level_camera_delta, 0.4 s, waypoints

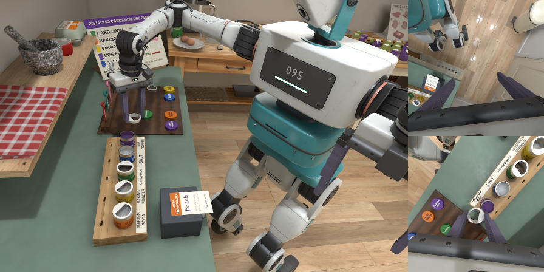R -187 547 776, 0 100 0, -77 0 -64, 49. L 304 353 273, 0 100 0, 64 0 -76, 128. Base. Camera 684, 7 62 78, 99 -11 0

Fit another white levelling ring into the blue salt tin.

R497492394499500500490 L500500500500500500500 B500500500
